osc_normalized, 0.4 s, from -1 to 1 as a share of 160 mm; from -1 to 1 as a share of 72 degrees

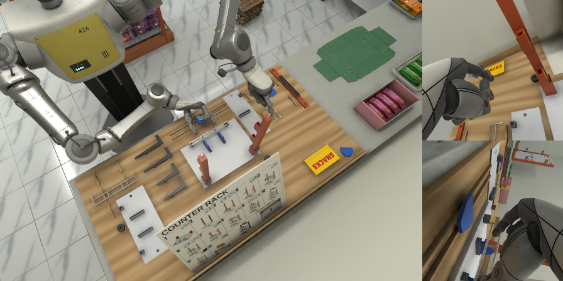R 542 256 843, 89 -2 -46, 5 100 6, 45, tips 12 8 134, 16 93 136, 7 47 80, -11 43 71. L 622 448 968, 10 2 -99, -93 -35 -11, 0, tips 27 -85 102, 31 -118 131, 6 -44 70, -11 -41 63. Base. Camera 920 67 1701, -33 19 -92, 54 84 -2

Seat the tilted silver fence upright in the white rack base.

[0.145, -0.006, -0.019, 0.000, 0.000, 0.000, 0.13, 0.000, 0.000, 0.000, 0.000, 0.000, 0.000, 0.000, 0.000, 0.000, 0.000, 0.000, 0.000, 0.000, 0.000, 0.000, 0.000, 0.000, 0.000, 1.00, 0.000, 0.000, 0.000, 0.000, 0.000, 0.000, 0.000, 0.000, 0.000, 0.000, 0.000, 0.000, 0.000, 0.000, 0.000]
